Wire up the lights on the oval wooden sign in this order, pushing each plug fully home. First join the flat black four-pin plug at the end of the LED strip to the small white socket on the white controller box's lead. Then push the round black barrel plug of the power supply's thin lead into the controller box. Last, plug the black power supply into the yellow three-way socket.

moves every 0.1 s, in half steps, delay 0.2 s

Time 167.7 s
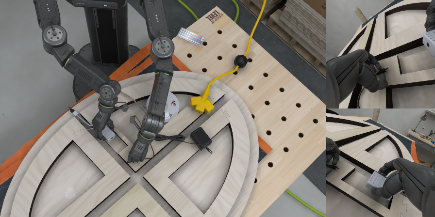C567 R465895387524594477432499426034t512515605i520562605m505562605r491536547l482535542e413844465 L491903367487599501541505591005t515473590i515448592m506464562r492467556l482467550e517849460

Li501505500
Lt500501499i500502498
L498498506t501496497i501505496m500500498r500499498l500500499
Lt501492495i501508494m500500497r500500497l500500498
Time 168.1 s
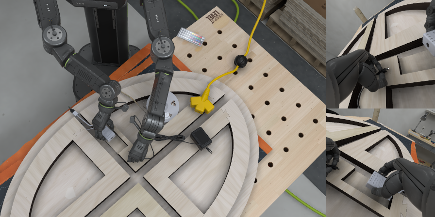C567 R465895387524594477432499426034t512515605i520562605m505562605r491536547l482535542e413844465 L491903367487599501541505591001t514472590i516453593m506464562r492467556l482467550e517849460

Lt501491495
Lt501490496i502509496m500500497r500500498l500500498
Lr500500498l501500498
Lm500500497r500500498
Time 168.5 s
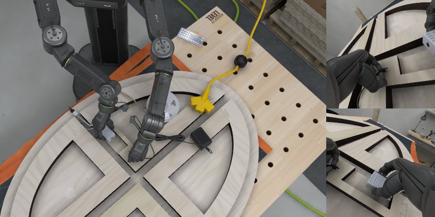C567 R465895387524594477432499426034t512515605i520562605m505562605r491536547l482535542e413844465 L491903367487599501541505591000t515471589i516454590m506463559r492466553l482467548e517849460

Lt501490496i499510494r500500498l500500498
Lm500500497r500500498l500500498
hold
Lt502490495i498510494m500500498r500500498l500499498
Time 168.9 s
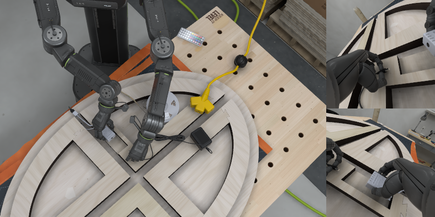C567 R465895387524594477432499426034t512515605i520562605m505562605r491536547l482535542e413844465 L491903367487599501541505591000t514470590i519454591m506463556r492467551l482467545e517849460

L498492506
L498486506
L496480508t503490495m500499499r500499499l500499499
L494478510
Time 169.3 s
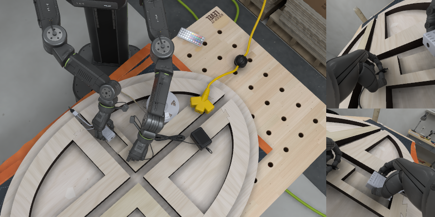C567 R465895387524594477432499426034t512515605i520562605m505562605r491536547l482535542e413844465 L491902367487599501541505591000t514470590i518454592m506463554r492467549l482466543e517849460

L492478510498504500500
L490482510492508504500
L483486511486518505500r499499499
L475490517478526509500
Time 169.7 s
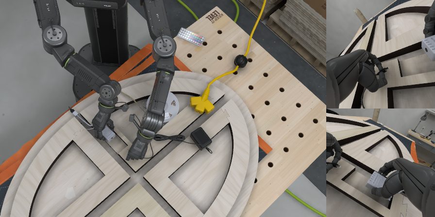C567 R465895387524594477432499426034t512515605i520562605m505562605r491536547l482535542e413844465 L490899367487599500541505591000t515470590i517454592m506462553r492466548l482465543e519848460

L469490521473532511500
L465488522471534513500e529526513
L463486520471534513500e519526513
L463486520469534513500e514530511
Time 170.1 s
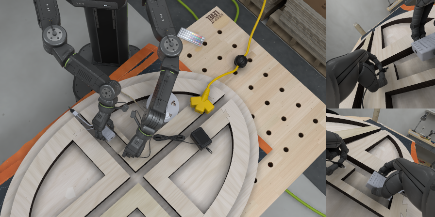C567 R465895387524594477432499426034t512515605i520562605m505562605r491536547l482535542e413844465 L486898369481598490554518582000t515470590i517454592m506462553r491465547l482465543e525850463

L467488518471532513500
L475490515475530513500
Rt505532489 L477494515482522509500
L477498519
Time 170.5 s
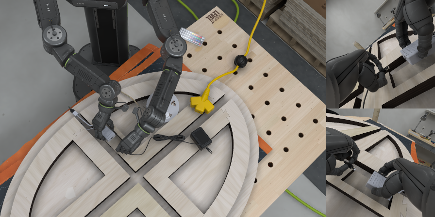C567 R465895387524594477432499426034t512515605i520562605m505562605r491536547l482535542e413844465 L480896371472594479566535566000t515471590i517454592m506462553r491465547l482465543e529854465

L473500523
L473502527
L479502525
hold
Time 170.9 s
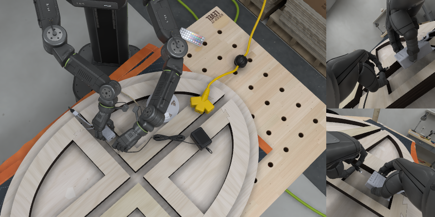C567 R465895387524594477432499426034t514515605i520562605m505562605r491536547l482535542e413844465 L477896373467591475570541559000t516471590i517454592m506462553r491465547l482465543e530857466

hold
Lt503489495r500499500
Rt502533489
hold
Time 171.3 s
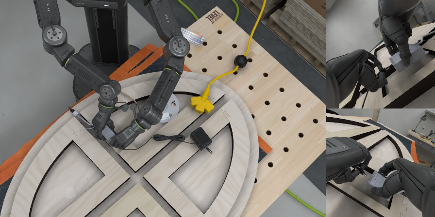C567 R465895387524594477432499426034t514515605i520562605m505561605r491536547l482535542e413844465 L474896375467591475570541559000t516471590i517454592m506462553r491465547l482465543e532858468

hold
hold
hold
L498498502
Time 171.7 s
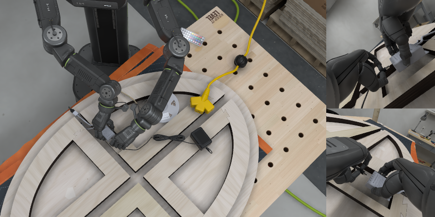C567 R465895387524594477432499426034t514515605i520562605m505562605r491536547l482535542e413844465 L474896375467591475570541559000t517470590i517454592m506462553r491464547l482465543e532858468

hold
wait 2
L496496506496496500500
L494496508494492502500
Rt501532489m500484494 L494496510492488504500
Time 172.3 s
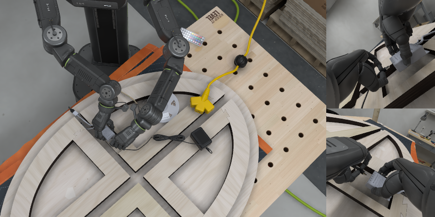C567 R465895387524594477432499426034t514515605i520562605m505562605r491536547l482535542e413844465 L474896375467591475570541559000t517470590i517454592m506462553r491464547l482465543e532858467

L493498512492486504500
L493498512492486504500
L493498512492488504500
hold
